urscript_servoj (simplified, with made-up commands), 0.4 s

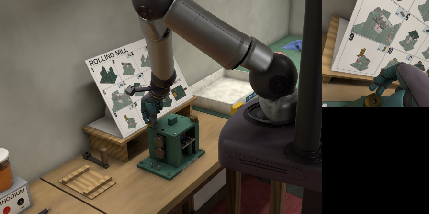R joints -31 53 -47 119 -44 -15 91, 502 -108 156, -1 0 -100, 79 -61 -1, 34, tips 15 22 125, 24 71 126, 6 72 125, -10 40 66, -21 39 59. Torso joints 859. Camera -195 950 798, 48 -77 -42, -86 -50 -6
servoj([-0.5422, 0.9253, -0.8145, 2.0840, -0.7690, -0.2585, 1.5849])
rq_move(164)
set_thumb([0.015, 0.022, 0.125])
set_index([0.024, 0.071, 0.126])
set_middle([0.006, 0.072, 0.125])
set_ring([-0.010, 0.040, 0.066])
set_little([-0.021, 0.039, 0.059])
set_torso([0.859])

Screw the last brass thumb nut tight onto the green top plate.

servoj([-0.2874, 1.0414, -0.9266, 1.9746, -1.2111, -1.0986, 0.9486])
rq_move(162)
set_little([-0.021, 0.039, 0.060])
